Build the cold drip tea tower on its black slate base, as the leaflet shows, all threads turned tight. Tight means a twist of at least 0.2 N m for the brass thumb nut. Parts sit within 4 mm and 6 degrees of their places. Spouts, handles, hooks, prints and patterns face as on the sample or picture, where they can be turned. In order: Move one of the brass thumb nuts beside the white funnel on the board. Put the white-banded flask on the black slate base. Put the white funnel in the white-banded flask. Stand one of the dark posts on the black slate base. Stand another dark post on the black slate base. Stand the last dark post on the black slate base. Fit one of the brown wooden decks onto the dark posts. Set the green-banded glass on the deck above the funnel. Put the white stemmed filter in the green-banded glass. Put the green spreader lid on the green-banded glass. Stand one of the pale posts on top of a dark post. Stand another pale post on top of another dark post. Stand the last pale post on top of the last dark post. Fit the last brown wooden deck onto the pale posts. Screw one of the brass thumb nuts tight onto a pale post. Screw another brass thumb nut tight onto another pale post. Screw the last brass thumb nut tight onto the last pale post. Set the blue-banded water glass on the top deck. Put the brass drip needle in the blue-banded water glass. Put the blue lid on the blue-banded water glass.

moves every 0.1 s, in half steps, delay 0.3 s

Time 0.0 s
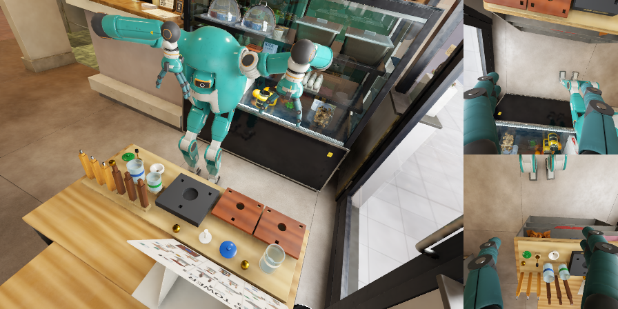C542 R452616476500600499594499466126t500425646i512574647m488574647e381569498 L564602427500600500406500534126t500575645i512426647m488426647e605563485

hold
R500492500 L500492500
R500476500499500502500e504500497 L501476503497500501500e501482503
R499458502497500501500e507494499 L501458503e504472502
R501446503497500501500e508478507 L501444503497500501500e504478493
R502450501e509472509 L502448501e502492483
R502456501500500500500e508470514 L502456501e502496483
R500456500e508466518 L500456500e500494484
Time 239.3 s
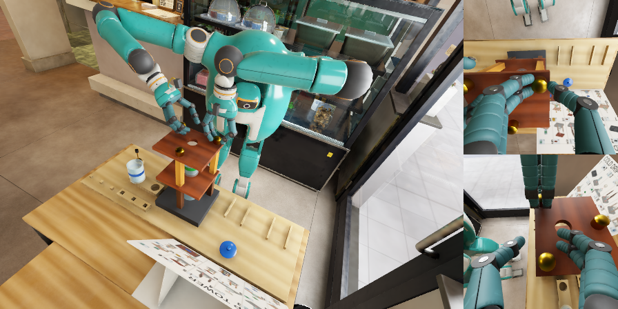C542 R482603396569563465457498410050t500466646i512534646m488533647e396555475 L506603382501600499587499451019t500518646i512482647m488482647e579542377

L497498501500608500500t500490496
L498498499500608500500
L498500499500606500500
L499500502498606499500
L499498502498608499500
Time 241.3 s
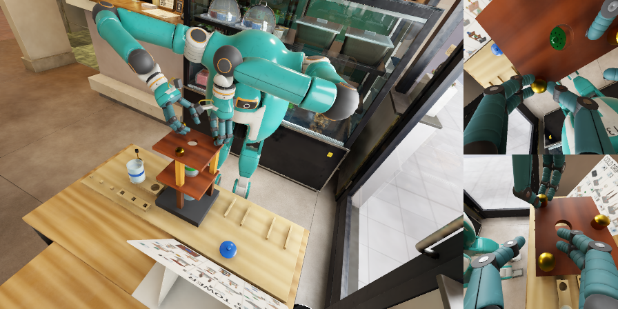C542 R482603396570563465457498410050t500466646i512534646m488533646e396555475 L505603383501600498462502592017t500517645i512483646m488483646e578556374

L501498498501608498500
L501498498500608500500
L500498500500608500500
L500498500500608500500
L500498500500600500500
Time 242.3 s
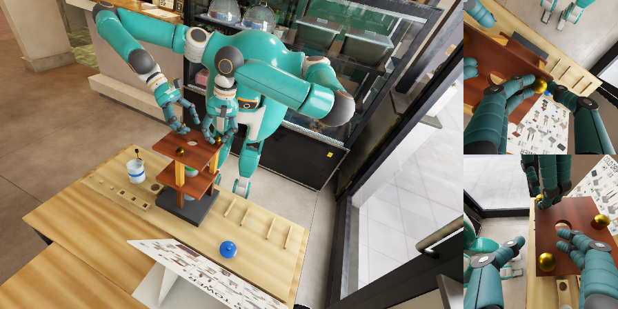C542 R482603396569563465457498410050t500466646i512534646m488533646e396555475 L506604382501600499600499507017t500517645i512483646m488483646e578561374

hold
hold
L497496501
Rm500499500
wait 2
Lt500495499i500503499m500504499
Lt500501500i500501500m500501500
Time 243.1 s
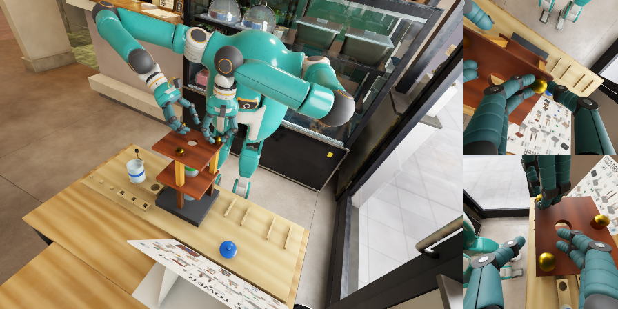C542 R482603396569563465456498410050t500466646i512534646m488533647e396555475 L505603382501600499600499506017t500517645i512483646m488483646e577561374

L500498500500494500500t500501500i500498500m500498500
L502498501500484500500t500502500i500497500m500497500
L502500501500448500500t500502500i500496500m500496500
L499500502500412500500
L499500502500398500500t500502500m500499500
L500500500500394500500t500502500m500499500
L500500500500392500500i500499500
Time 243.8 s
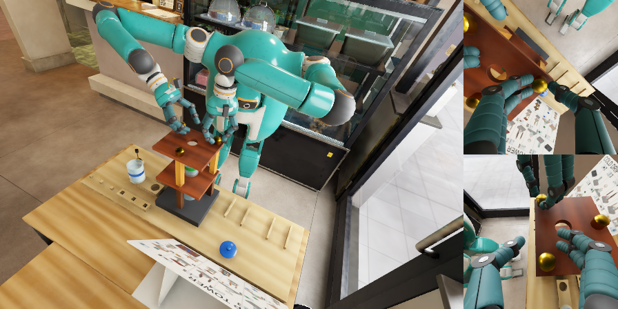C542 R482603396569563465457498410050t500466646i512534646m488533647e396555475 L506603383501600499594500534024t500521646i512480646m488479646e577560374

L498500499500394500500e502484501
L498500499500394500500
L500500500500392500500
L500500500500394500500
L498500499499394502500
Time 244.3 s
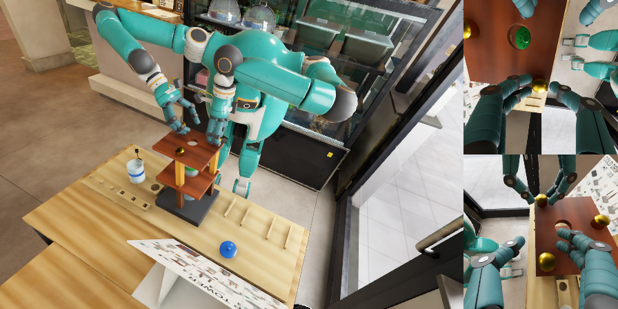C542 R482603396569563465457498410050t500466646i512534646m488533647e396555475 L505603383501600499532501595027t500523646i512478646m488478647e577557374

L498500499499394502500
L498500499500394500500
L498500499500392500500
L498500499500392500500
L500500500500394500500
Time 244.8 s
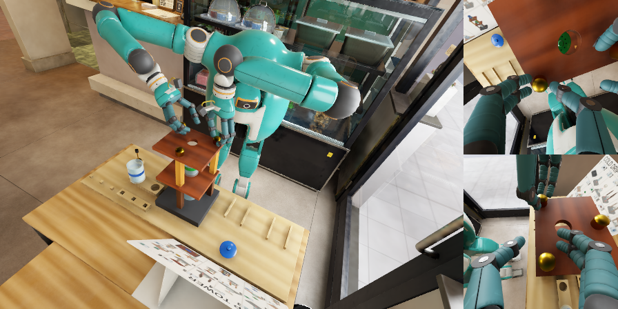C542 R482603396569563465457498410050t500466646i512534646m488533647e396555475 L505603383501600499429501571028t500523646i512478647m488478647e578555374

L500500500500394500500
L501500498500394500500
L499500497500394500500
L499500497500394500500
L501500498500394500500
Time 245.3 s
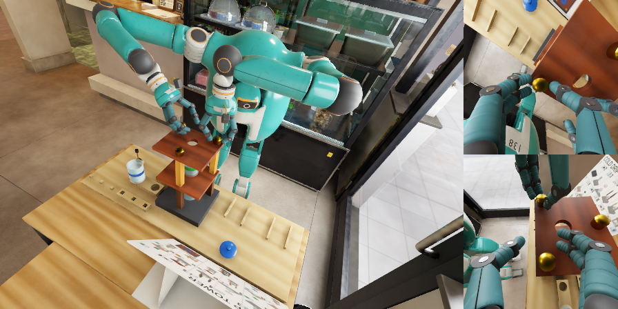C542 R482603396569563465457498410050t500466646i512534646m488533647e396555475 L505603383501600499401501487028t500523646i512478647m488478647e578552375

L503500499500394500500
L501500498498392499500
L500500500498394499500e502478505
L502500501499394502500
L502500501499392502500
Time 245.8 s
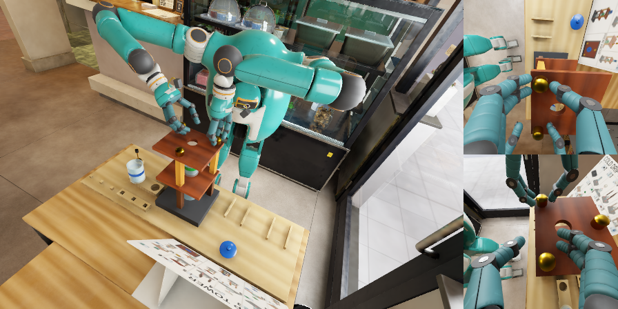C542 R482603396569563465457498410050t500466646i512534646m488533647e396555475 L505603382501600499458500409028t500523646i512478647m488478647e578549375

L502502501500392500500
L500500500500394500500
L500500500500402500500
L500500500500438500500
L500500500
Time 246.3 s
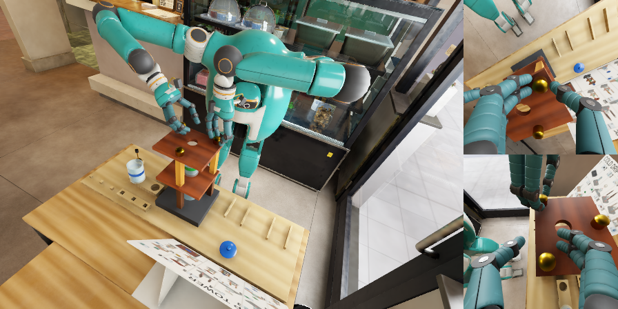C542 R482603396569563465457498410050t500466646i512534646m488533647e396555475 L505603382501600499555498417028t500523646i512478647m488478647e579544376

hold
L500500500500500500500
hold
Lt500495500i500504500m500504500
Li500505500m500505500
L501500498t500495500
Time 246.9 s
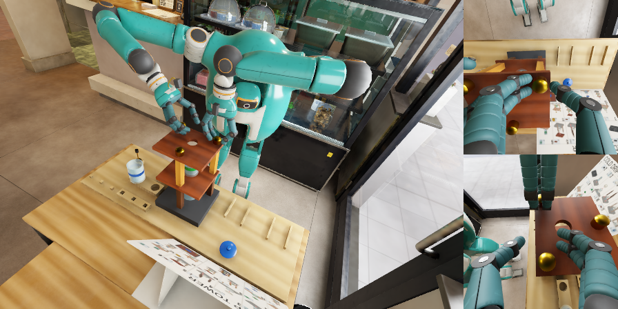C542 R482603396569563465457498410050t500466646i512534646m488533647e396555475 L505603382501600499587498451028t500523646i512478647m488478647e579542377

L501500498500502500500t500497499i500501500m500501500
Lt500493497i500504498m500505498
L498500499500502500500t500492496i500505498m500506497
L498500499500510500500t500493497i500504498m500506498
L498500499500546500500t500492497i500505499m500507498
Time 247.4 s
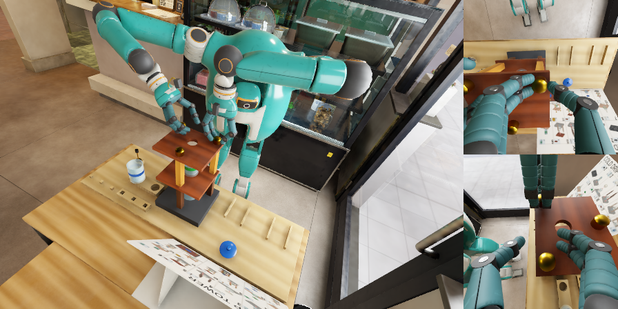C542 R482603396569563465457498410050t500466646i512534646m488533647e396555475 L506603382501600499587498450020t500519646i512482647m488481647e579542377

L498500499502586501500t500490497i500507498m500508498
Rm500499500 L498498499502604501500
L498498499500606500500
L497500501500606500500t500491497i500505499
L497500501500608500500t500492497m500507498
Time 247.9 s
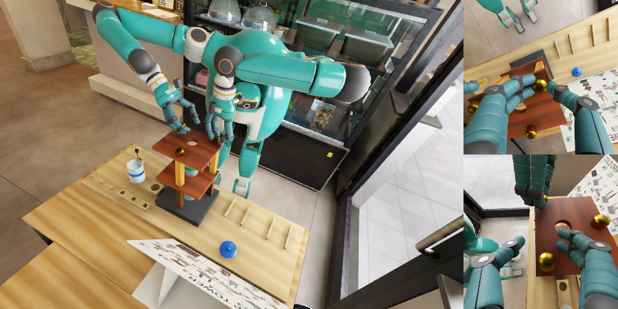C542 R482603396569563465457498410050t500466646i512534646m488533647e396555475 L505603382501600499565499424017t500517645i512484646m488483646e579544376

L497500501500608500500t500493497i500504499m500506498
L497500501500608500500t500493498
L499500502500608500500t500494498i500503499m500505499
L499500502500608500500
L499500502500606500500t500494498m500504499
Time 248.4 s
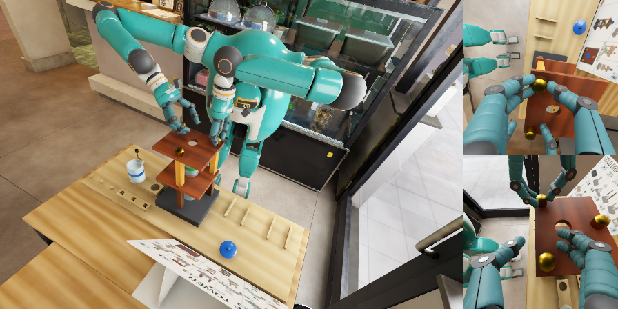C542 R482603396569563465457498410050t500466646i512534646m488533646e396555475 L505603382501600499460499408017t500517645i512483646m488483646e579549375

L499500502498606499500i500502499
L499500502498608499500t500495498e498504499
L501500503500608500500
L502500501501608498500
L502500501501608498500
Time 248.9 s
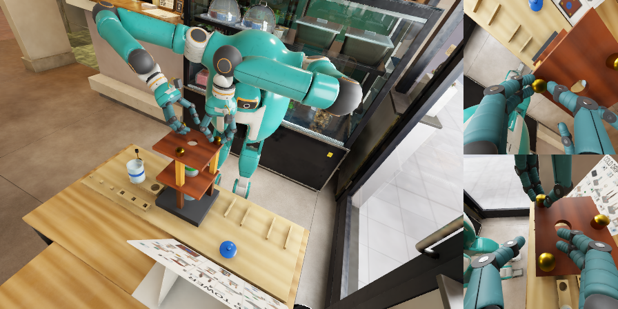C542 R482603396569563465457498410050t500466646i512534646m488533646e396555475 L505603382501600498401500486018t500518645i512483646m488482647e578553375

L502500501500608500500t500494498i500503499
L502500501500606500500t500492498i500504499m500505498
L502500501500608500500t500493498i500503499
L502498501500608500500
L503498499500606500500t500494498
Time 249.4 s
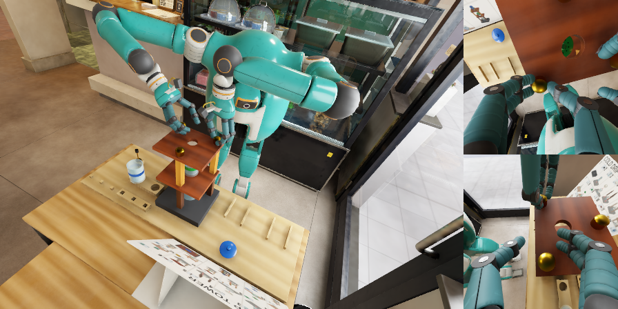C542 R482603396570563465457498410050t500466646i512534646m488533646e396555475 L505603383501600499429501570018t500518645i512483646m488483647e578555374

L501500498500606500500t500495498m500504498
L501500498498608499500
L501500498498608499500
L501500498500608500500
L501498498500608500500t500494498m500505499
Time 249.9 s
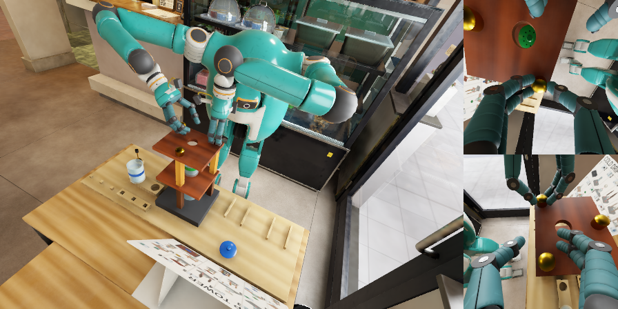C542 R482603396570563465457498410050t500466646i512534646m488533646e396555475 L505603383501600499532501595018t500518645i512483646m488482646e578558374

L501498498500608500500t500493498i500504499
L499500497501600498500
L498500499500562500500m500506498
L498500499500522500500t500494498
Li500503499m500505498
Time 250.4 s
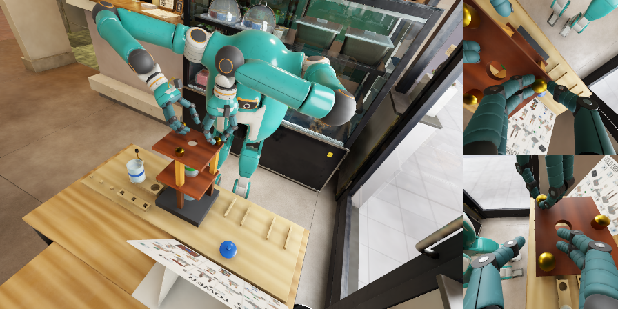C542 R482603396569563465457498410050t500466646i512534646m488533647e396555475 L506603383500600499597500523018t500517645i512483646m488482646e578560374

Lt500495498
Rm500499501 Lt500496499i500502500m500503499
Lt500499500i500501500m500501500
L500500500500498500500t500501500i500499500m500499500
L500500500500494500500t500502500i500498500m500498500
L500502500500484500500t500503500i500496500m500496500
Rm500499500 L499502502500450500500t500503500i500496500m500496500
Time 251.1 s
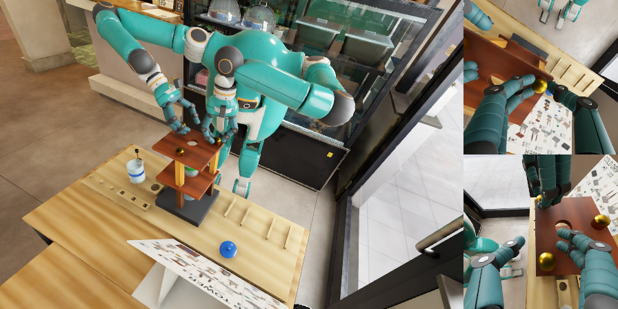C542 R482603396569563465457498410050t500466646i512534646m488533647e396555475 L506603382501600499600499505018t500518646i512483646m488482646e577561374

L501502503500418500500m500498500
L499500502500404500500t500502500m500499500
L500500500500400500500
Rm500499500 L500500500500398500500
L498500499500398500500
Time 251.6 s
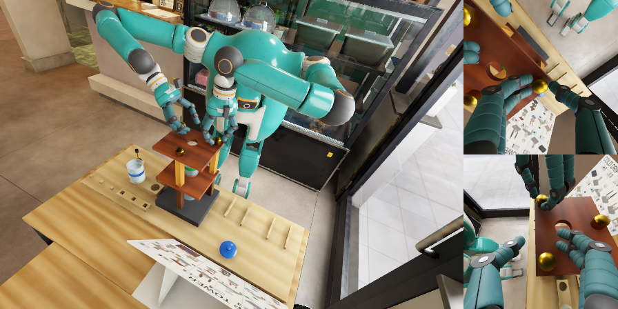C542 R482603396569563465457498410050t500466646i512534646m488533647e396555475 L506604383501600499592500540026t500522646i512479647m488478647e577560374

L498500499500400500500e500484500
L497500501500400500500
Rm500499500 L498500499500398500500
L498498499499398502500
L498500499499400502500
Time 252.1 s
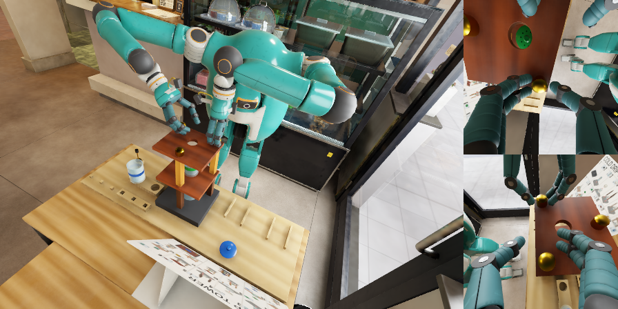C542 R482603396569563465457498410050t500466646i512534646m488533647e396555475 L505604383501600499520501598028t500523646i512478647m488478647e577558374

L500500500500400500500
L501500498500398500500
L499500497500398500500
L498502499500400500500
L498500499500400500500
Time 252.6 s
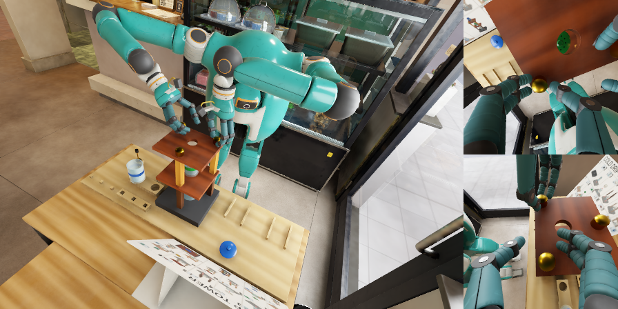C542 R482603396569563465457498410050t500466646i512534646m488533647e396555475 L505604383501600499431501573028t500523646i512478647m488478647e578555374

L501500498500398500500
L501500498500398500500
L501500498500400500500
L501500498500400500500
L501500498500398500500
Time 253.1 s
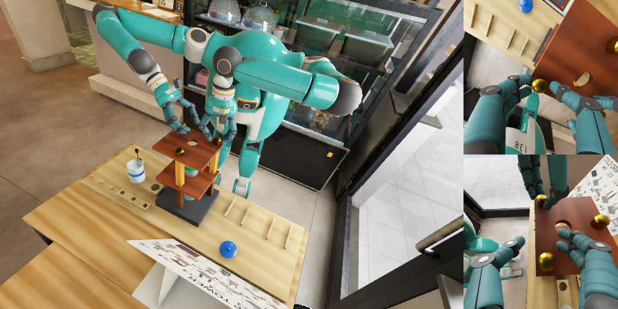C542 R482603396569563465457498410050t500466646i512534646m488533647e396555475 L505604382501600499400501495028t500523646i512478647m488478647e578553374

L502500501500398500500
L502500501500400500500
L500500500500406500500
L500500500500442500500
L500500500500480500500
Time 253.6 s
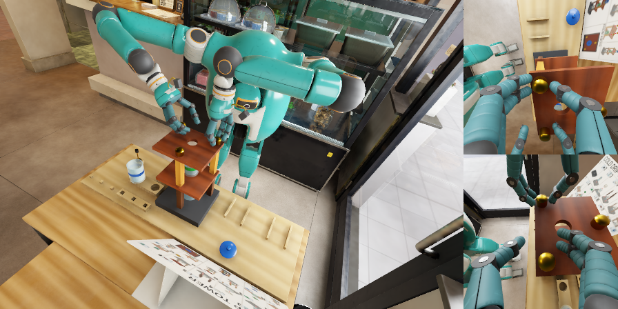C542 R482603396569563465457498410050t500466646i512534646m488533647e396555475 L505604382501600499447500415028t500523646i512478647m488478647e579550375

hold
hold
hold
hold
L500502500
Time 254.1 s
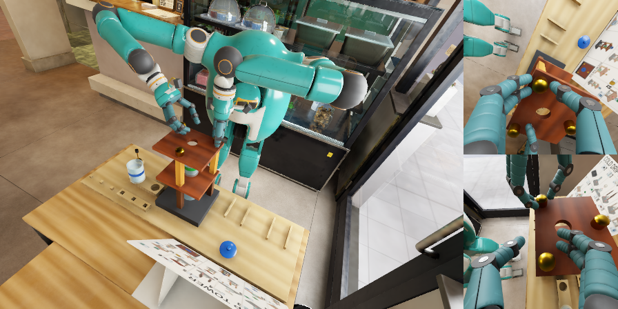C542 R482603396569563465457498410050t500466646i512534646m488533647e396555475 L505604382501600499499499400028t500523646i512478647m488478647e579548375

Rm500500499 L500504500
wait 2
Rm500499501
Rm500499501
Lt500494499i500505500m500505500
L498498499
L498498499500502500500t500494500m500505500
Lt500501500i500505500m500505500
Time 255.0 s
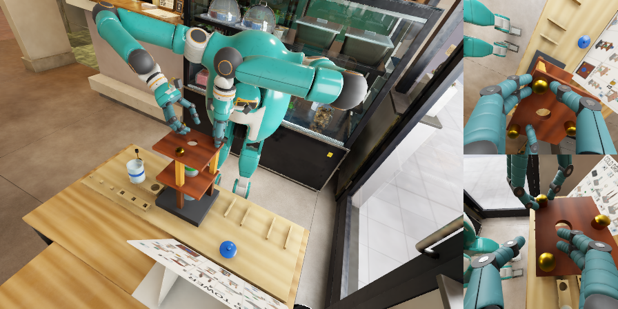C542 R482603396570563466457498410050t500466646i512534646m488533646e396555475 L505604382501600499499499400028t500523646i512478647m488478647e579548375

Lt500501500i500505500m500501500
Lt500498500i500501500
L498500499500524500500t500486495i500506497m500508497
L499500497500562500500t500477490i500513494m500516494
L498500499500588500500t500478490i500515494m500516494
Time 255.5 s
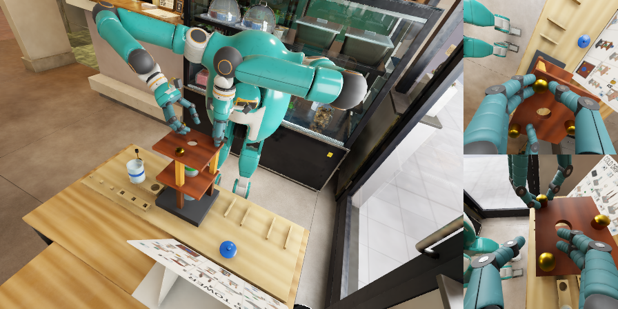C542 R482603396569563465457498410050t500466646i512534646m488533646e396555475 L505604382501600499498499400020t500520646i512484647m488483647e579548375

L497500501500596500500i500515494m500516494
L499498502500598500500e499504502
L499498502500598500500
Rm500499501 L498500499500596500500
L500500500500596500500
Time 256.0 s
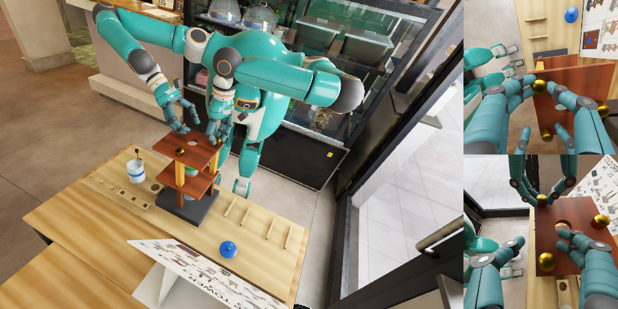C542 R482603396569563465457498410050t500466646i512534646m488533646e396555475 L505604382501600499436500423015t500517645i512484646m488484646e578551375

L500498500500598500500
L499498502500598500500
L499498502500596500500
L500498500500598500500
L500498500500598500500
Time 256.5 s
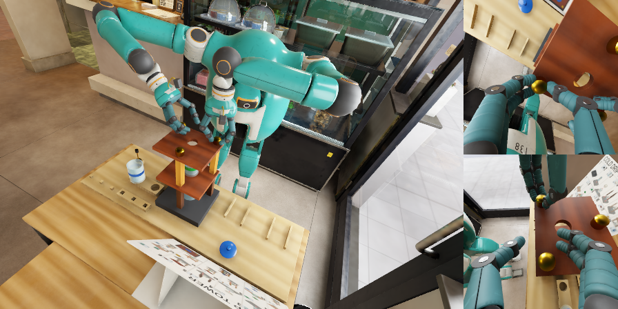C542 R482603396569563465457498410050t500466646i512534646m488533647e396555475 L505604382501600499400501505015t500517645i512485646m488484647e578553375

L500498500499596502500
L502500501500596500500
L502498501500598500500
Rm500500499 L502498501500598500500
L502498501500596500500
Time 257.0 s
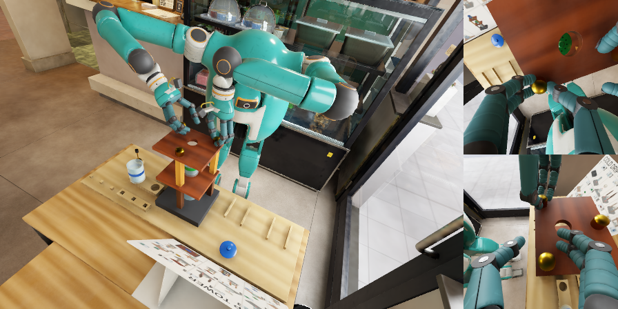C542 R482603396569563465457498410050t500466646i512534646m488533647e396555475 L505604383501600499436502577015t500517645i512485646m488484647e577556374

L500498500501576498500
L500500500501536498500t500479490i500516493m500517493
Lt500477489i500518493m500519492
Rm500499501 L500498500500502500500t500474487i500520492m500521491
Lt500473486i500520491m500522490
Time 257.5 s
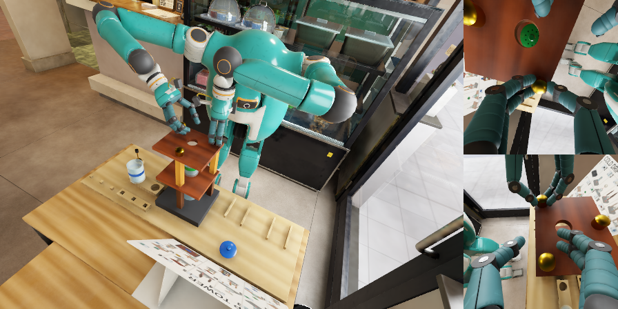C542 R482603396569563466457498410050t500466646i512534646m488533646e396555475 L505604383501600499519501598015t500517645i512485646m488484646e577558374

Li500520491
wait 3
L500496500
hold
hold
L502498501502534501500
L503498499502570501500
Rm500499500 L503498499500582500500
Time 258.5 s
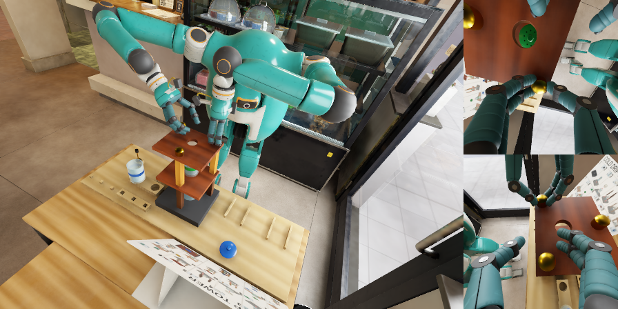C542 R482603396569563465457498410050t500466646i512534646m488533647e396555475 L505604383501600498520501598014t500516645i512485646m488484646e577558374

L500498500500580500500
L500498500501568498500
L500498500500550500500
L499498502500528500500
Li500522490m500519491
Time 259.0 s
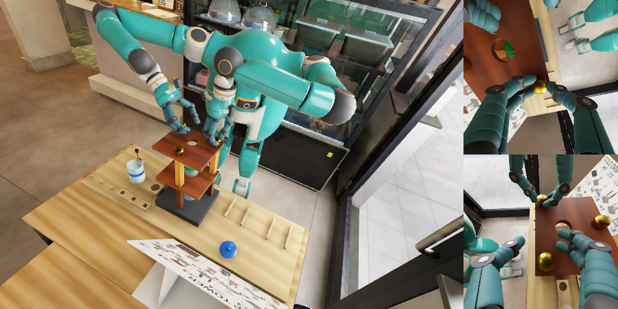C542 R482603396569563465457498410050t500466646i512534646m488533646e396555475 L505604383501600499573500568015t500516645i512485646m488484646e578559374

Rm500500501
hold
L499498502500500500500
R503504499 L500498504500492500500
L500498504500486500500
R504506497m500501501 L501498503500486500500
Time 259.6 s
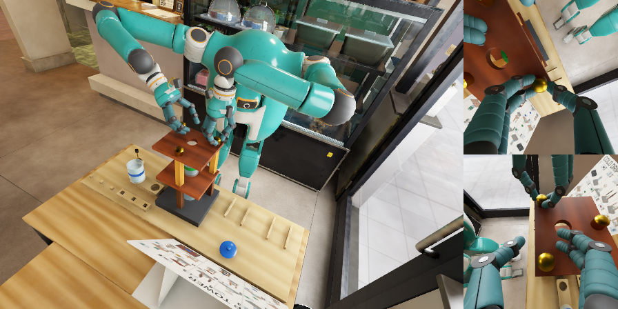C542 R482603396569563465456498410050t500466646i512534646m488532646e396555475 L506604382501600499583500555014t500516645i512484646m488486646e578560374

L501498503500488500500
Rm500502501 L499498502500492500500
L500498500
hold
Rm500502501
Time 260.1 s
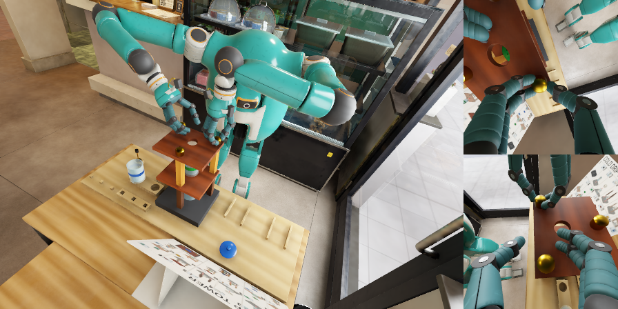C542 R482603395569563465456498410049t500466646i512534646m488532647e396555474 L506604383501600498577500564014t500516645i512484646m488486646e578560374

hold
Rm500503501
R501506498 L501498498
hold
hold
Rm500504501 L501498498
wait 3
R501494498t500496500i500503501m500509501 Lt500480491i500518493m500514494
R500484500t500488500i500512501m500519500 L501496498500498500500t500493497i500506498m500505498
R491470500503500506500t500481500i500518501m500522499 Lt500501500i500499500m500499500
R475464500507500513500i500515500m500514499 L500494500t500502500i500498500m500498500
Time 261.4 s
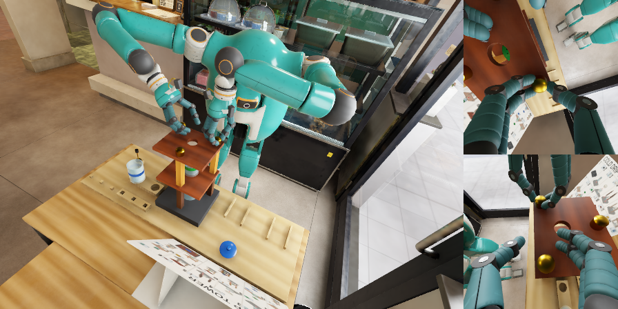C542 R483603395569563466457499410050t500466646i512534646m488532647e396555474 L506604383501600499577500564014t500516645i512484646m488486646e578560374

R449478502510500519500m500506499 L500486500t500503500i500497500m500497500e500480500
R424500502513500523500 L500476500t500504500i500497500m500497500e501466503
R411516504512500525500m500499500 L501462498500494500500t500509500i500491500m500490500e503456506
R405524503512500525500 L502450492500486500500i500492500e503456506
R404534505513500526500 L508466477501476498500i500494500
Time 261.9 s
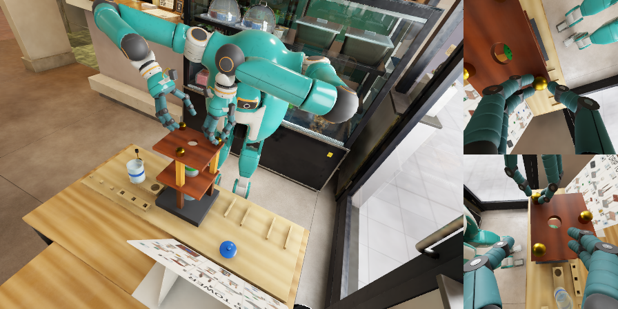C542 R474597396562573470457499410087t500447646i512551647m488553647e396552475 L506602382501600498576501565021t500520645i512481647m488483646e578558374

R409540505513500526500 L516488458501470498500
R415548501512500525500 L522512443500466500500
R422560501513500526500e500504488 L525538434500466500500m500499500
R433572502514500528500 L527556430500468500500
R444578502513500530500 L527562430499468502500
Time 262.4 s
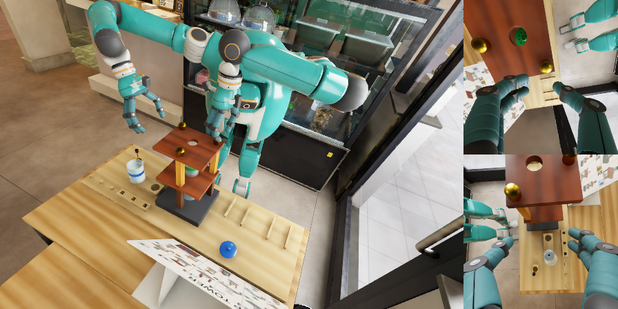C542 R448606397543588479457499410088t500447646i512551647m488552647e396550479 L508594376501600499562500579038t500528646i512473647m488473647e580550375

R458592502514500528500 L528568428499470502500
R470594500512500527500 L525568429500472500500
R484596500512500525500 L524570431500472500500
R494594499511500522500 L525572434497470501500
R498580499507500520500 L526576436498470499500
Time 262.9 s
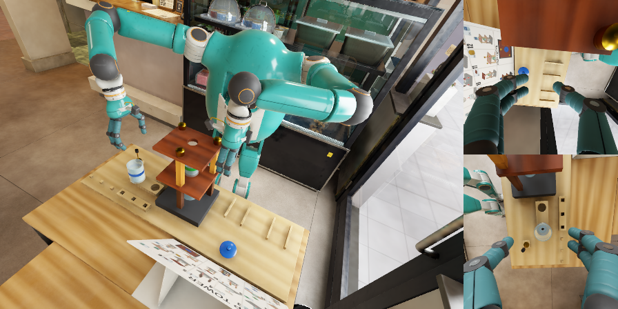C542 R432628397519598491457500410088t500447646i512551647m488552647e396555473 L516610357501600499535500594038t500528646i512473647m488473647e588558373

R500562500506500515500 L523580442500470500500
R500542500504500509500e506516476 L518584451499470502500
R502526501 L514588458499468502500
R503512499 L513594464500468500500
L511598472498470499500
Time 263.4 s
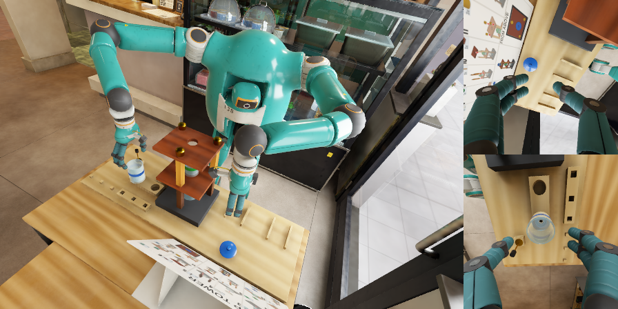C542 R430650397502600499457500410088t500447646i512551647m488552647e397566462 L523631339501600500507500600038t500528646i512473647m488473647e589568373

L506594481497470501500
L505590487497472501500
L501578494500478500500
L499562497500482500500
L500542500
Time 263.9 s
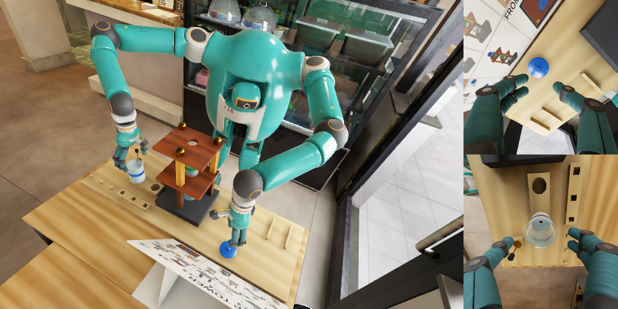C542 R430652397501600499457500410088t500447646i512551647m488552647e398567460 L526657331501600499478501597038t500528646i512473647m488473647e585582374

L500524500
L499512502
L500504500
L501500498500498500500
hold
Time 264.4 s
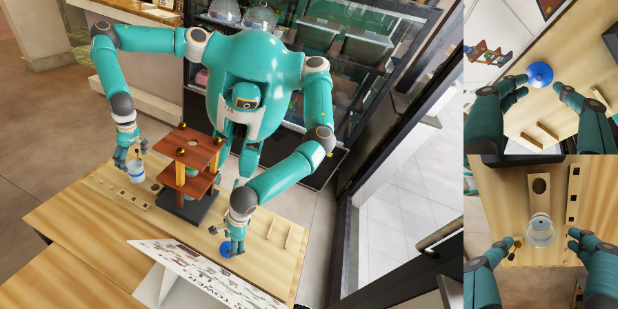C542 R430652397501600499457500410088t500447646i512551647m488552647e398567460 L526670331501600500468501595038t500528646i512473647m488473647e581590376

hold
R499512502t500505500i500497500m500496500
R499526502500502500500i500496500m500495500
R499534502m500495500
R500534500i500496500m500495500
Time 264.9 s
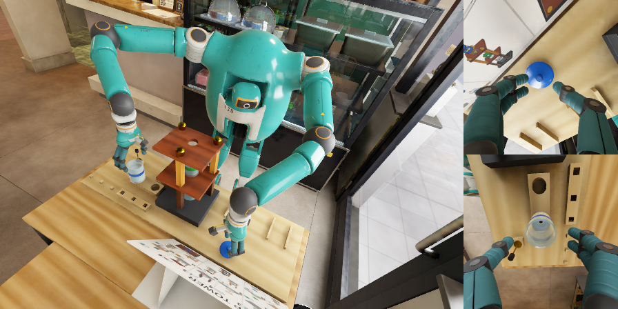C542 R430653397501600499457500410088t500447646i512551647m488552647e398567460 L526670330501600500467501594038t500528646i512473647m488473647e580591376

R500526500t500502500i500496500m500495500
R500516500i500496500m500495500
R500508500t500503500i500495500m500495500
Ri500495500m500495500
Rt500503500i500495500m500495500
